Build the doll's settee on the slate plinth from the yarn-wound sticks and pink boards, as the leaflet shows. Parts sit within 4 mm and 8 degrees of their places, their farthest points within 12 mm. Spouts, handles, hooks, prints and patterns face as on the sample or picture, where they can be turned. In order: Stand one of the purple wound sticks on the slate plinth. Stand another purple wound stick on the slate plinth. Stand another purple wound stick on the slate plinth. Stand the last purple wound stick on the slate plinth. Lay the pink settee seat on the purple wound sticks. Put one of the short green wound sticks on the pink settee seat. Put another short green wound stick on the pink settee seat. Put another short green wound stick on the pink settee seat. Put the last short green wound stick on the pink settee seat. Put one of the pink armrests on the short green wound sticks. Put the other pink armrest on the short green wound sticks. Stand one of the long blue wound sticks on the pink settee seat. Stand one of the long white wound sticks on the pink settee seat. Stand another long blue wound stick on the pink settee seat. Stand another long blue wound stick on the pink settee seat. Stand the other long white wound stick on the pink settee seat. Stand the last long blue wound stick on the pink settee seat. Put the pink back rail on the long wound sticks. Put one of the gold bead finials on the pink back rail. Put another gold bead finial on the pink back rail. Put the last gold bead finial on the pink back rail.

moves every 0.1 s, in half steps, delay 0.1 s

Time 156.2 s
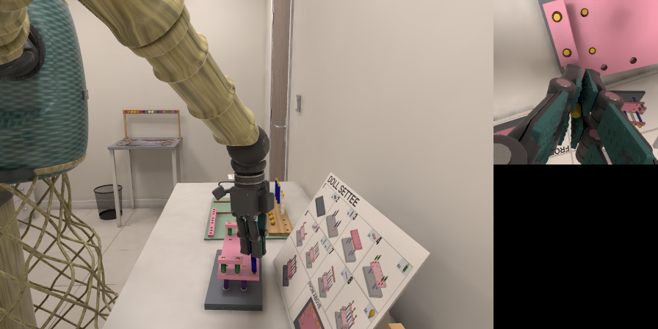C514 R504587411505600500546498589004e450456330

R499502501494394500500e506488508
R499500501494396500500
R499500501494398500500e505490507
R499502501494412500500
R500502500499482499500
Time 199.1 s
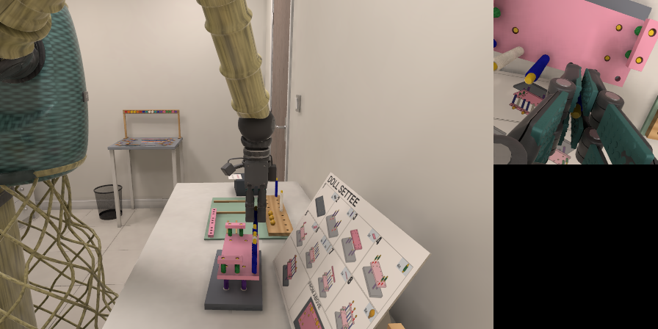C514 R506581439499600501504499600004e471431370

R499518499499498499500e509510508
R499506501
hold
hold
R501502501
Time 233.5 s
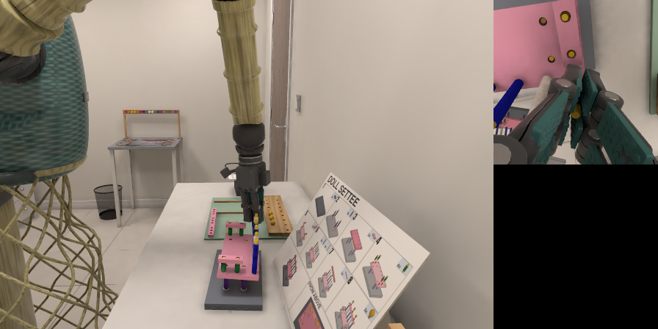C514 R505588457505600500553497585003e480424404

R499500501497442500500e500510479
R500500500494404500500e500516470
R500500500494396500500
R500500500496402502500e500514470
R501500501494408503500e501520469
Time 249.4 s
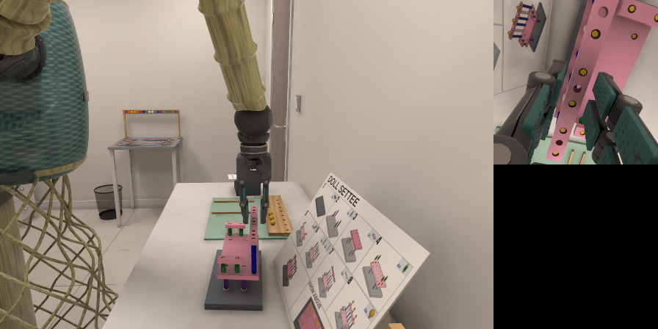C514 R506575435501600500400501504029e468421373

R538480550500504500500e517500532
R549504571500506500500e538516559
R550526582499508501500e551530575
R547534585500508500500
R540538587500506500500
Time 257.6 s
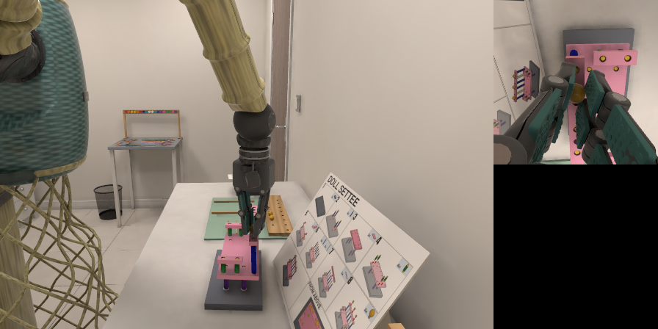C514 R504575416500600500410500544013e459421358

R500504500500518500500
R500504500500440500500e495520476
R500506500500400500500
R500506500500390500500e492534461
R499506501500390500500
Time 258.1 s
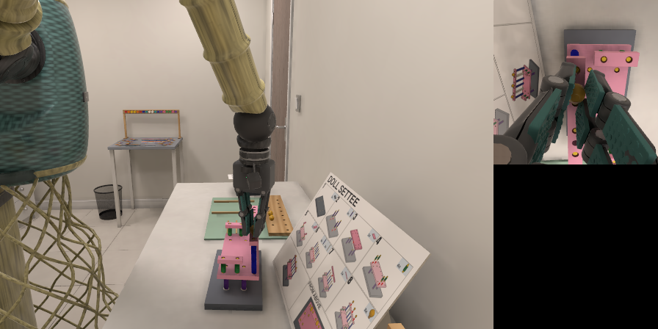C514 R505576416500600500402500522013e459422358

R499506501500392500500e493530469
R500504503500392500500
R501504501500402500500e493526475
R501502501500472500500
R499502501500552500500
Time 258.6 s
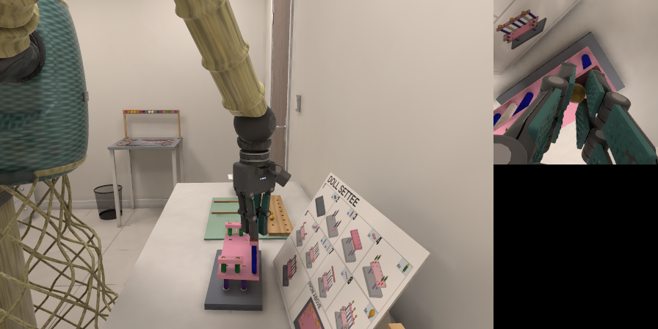C514 R505576416500600500422500438013e458429351

R499500501500594500500e507484519
R499500501500602500500
R499500501500572500500
hold
R500500500500506500500
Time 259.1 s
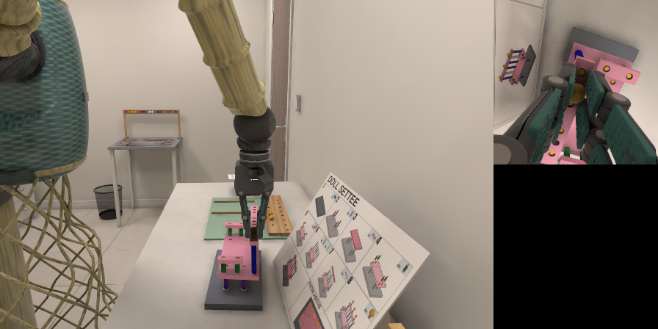C514 R505577416500600500400500503013e459425355

R500500500
hold
R499500501500498500515
hold
R499500501500500500500
hold
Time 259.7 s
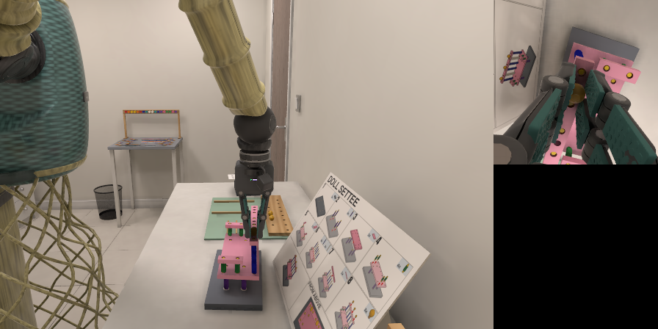C514 R505577416500600501400500503013e459425355

hold
hold
R501498501
hold
hold
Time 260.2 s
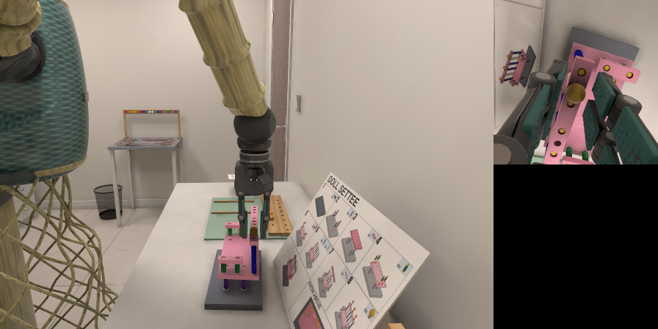C514 R505577416500600501400500503028e459425355

hold
R499484501
R500468503e482488487
R508460518e489486498
R517466535500502500500e505486518
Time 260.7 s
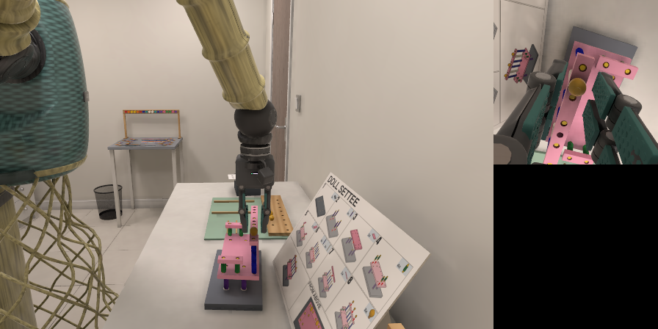C514 R505572417500600501400500503028e457424354

R531486561500504500500e534494546
R541508580499506501500e556506569
R541522591500506500500e564516585
R539528594500506500500e563520589
R536530594e560524589
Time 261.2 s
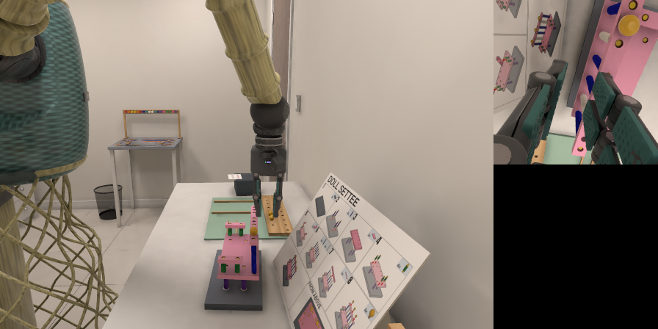C514 R514572436499600500400499508028e467423368

R533532597501504499500e555526588
R529534599501506499500e550528588
R526532599501506499500e544528588
R521532599501506499500e540530587
R518532600501506499500e536532586
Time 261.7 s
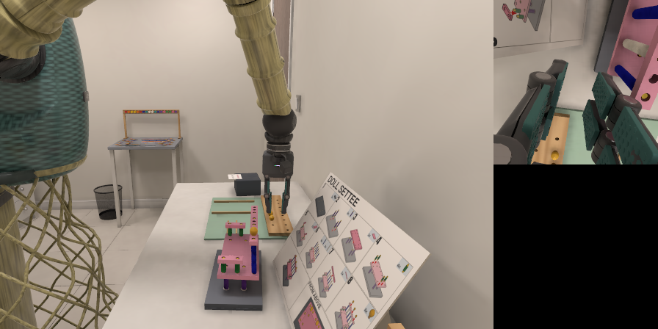C514 R522581462499600500401499512028e481431393

R515532600501506499500e531532588
R512530603501506499500e527532589
R508530602501506499500e523532588
R502532602501506499500e519532590
R500532602500506500500e516536587
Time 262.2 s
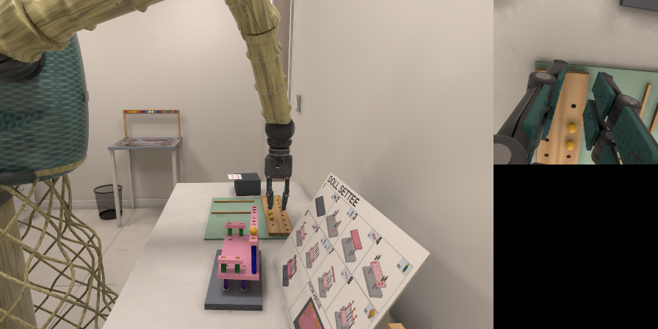C514 R524590490499600501402499518028e489440417

R497532602500506500500e511536586
R493532591e507532579
R491532578501504499500e505532569
R496530553e504530549
R497526527501502499500e503524527
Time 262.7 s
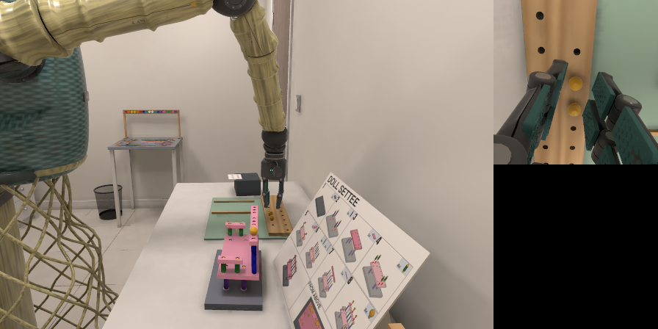C514 R522599514499600500403499523028e491449439

R498516509
hold
R500498500
hold
R500502500
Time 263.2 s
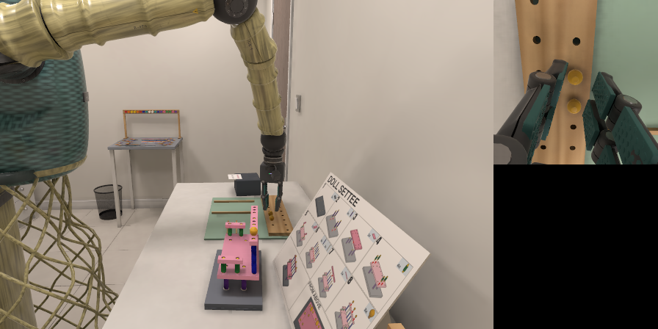C514 R522602516499600501403499523028e492453443

R500512500
R500524500
R500534500
R500536500
R500530500
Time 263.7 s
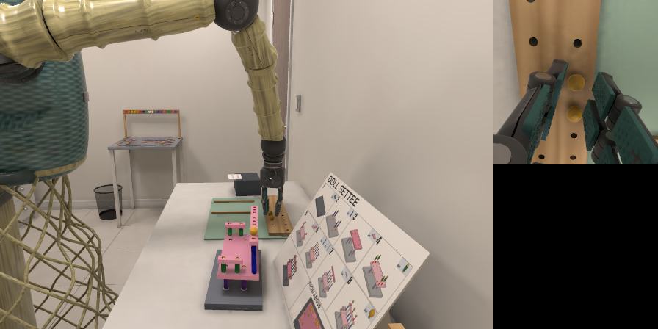C514 R522607516499600501403499523028e492456444

R500518500
R499508501
hold
R500500500
R500500500500500500486
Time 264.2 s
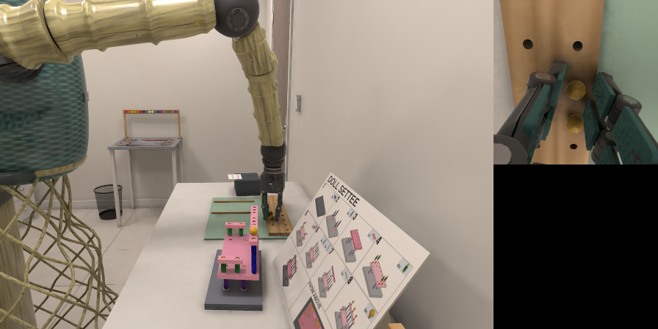C514 R522611516499600501403499523028e493459446

hold
hold
hold
hold
R500502500
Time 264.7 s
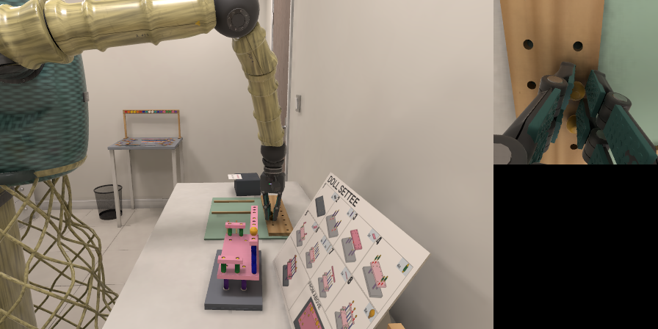C514 R522611516499600501403499523014e493459446

R500504500
R500504500
R500504500
R500504500500500500485
hold
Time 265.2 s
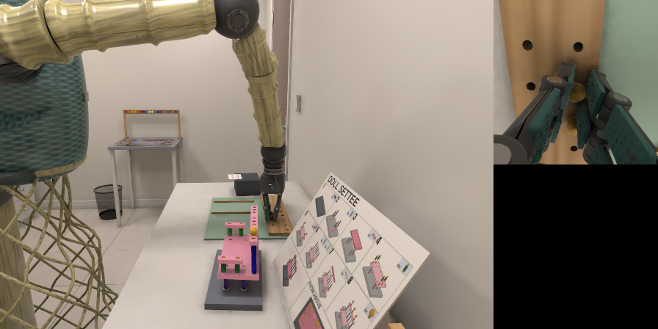C514 R522612516499600501403499523015e493460446

hold
hold
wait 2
R499486501e500492494
R497470497e498478487
R495452485e495456476
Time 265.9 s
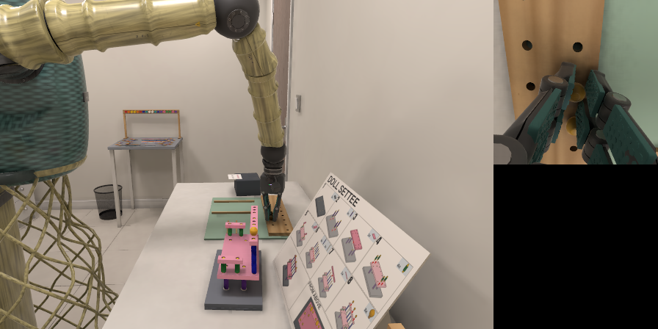C514 R522611516499600501403499523014e493459446

R490442467500496500500e494448462
R484438446500494500500e491440444
R479442425499494501500e488438433
R476444416499492501500e485438424
R476446416499492501500e482442422
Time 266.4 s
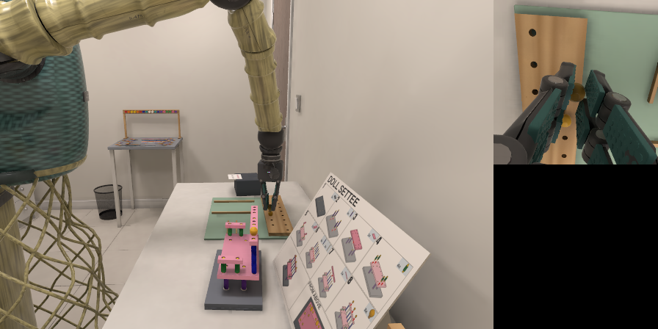C514 R519597505500600501402500520013e491445434

R476448416499492501500e479446422
R476448416499492501500e475446421
R476448413500492500500e470448417
R474446415499494501500e466452415
R476446413499494501500e463456413
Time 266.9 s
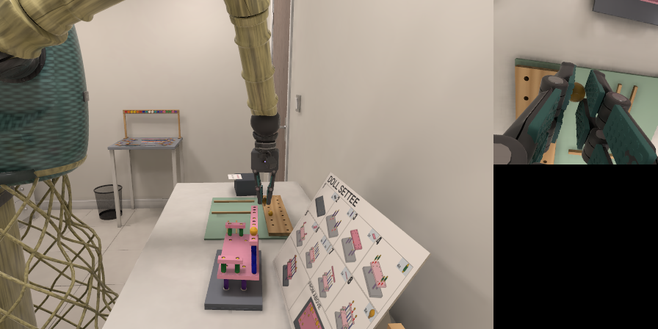C514 R513582482500600501401500512013e484429413

R476448416499492501500e460458413
R477452418499492501500e457464416
R478460423499494501500e458472421
R481480434499496501500e469484439
R486500453499496501500e484496461
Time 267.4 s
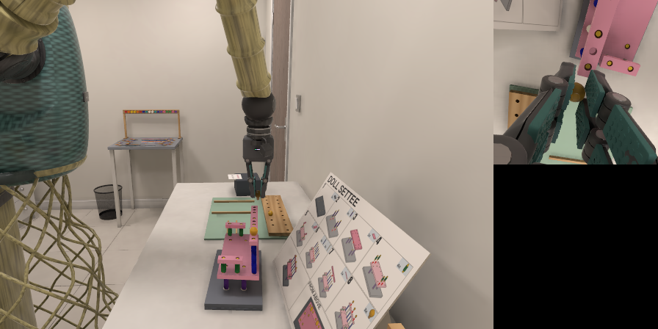C514 R508569459500600501400500506013e474419389

R493518475e501508487
R498524493499498499500e509512505
R500518500
hold
hold
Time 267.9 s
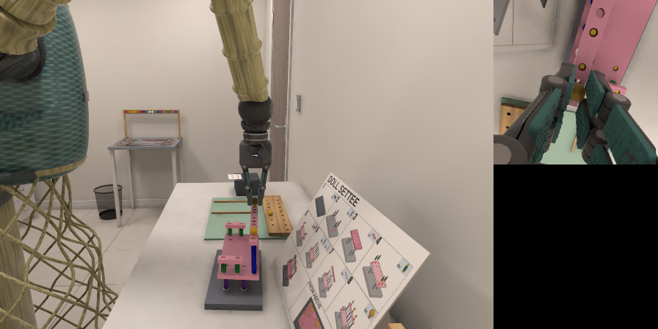C514 R506572453500600500400500503013e473420385

hold
hold
R499504501
R499508501
R499508501
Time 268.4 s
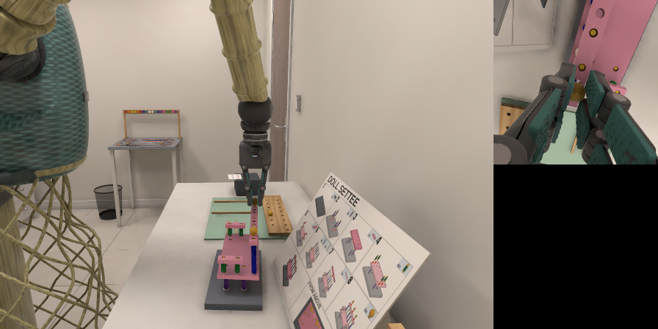C514 R506573452500600500400500504013e473420385

R500506500
hold
R500502500500508500500
R499502501500546500500
R499502501500584500500e502478540
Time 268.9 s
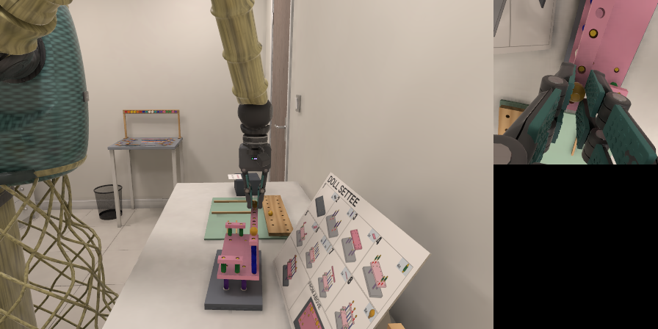C514 R506574452500600501400500506013e474420386

R500502503500604500500
R499502501500592500500
R500504500499518501500
R500504500499438501500e502526462
R499506499500400500500
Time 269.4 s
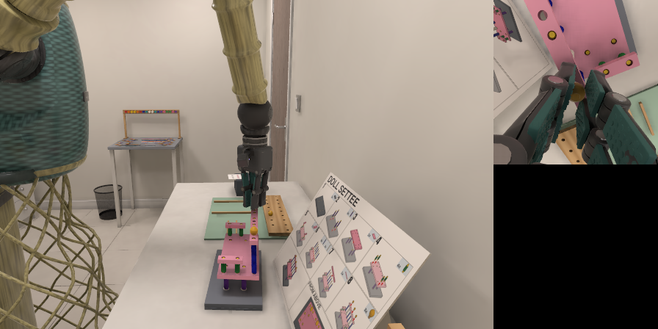C514 R506575453500600500423500563013e474415396

R499506499503392500500e501538445
R499506501500390500500e503538446
R499506501500390500500
R499504501500390500500e499532462
R500502500500404500500
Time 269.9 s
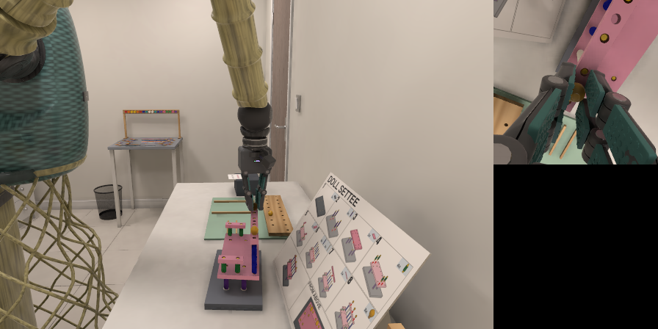C514 R505576453499600500404500473013e475424383

R500502500500480500500e500508492
R499502501500560500500
R499502501500598500500e503478530
R499500501500600500500
R500500500500564500500
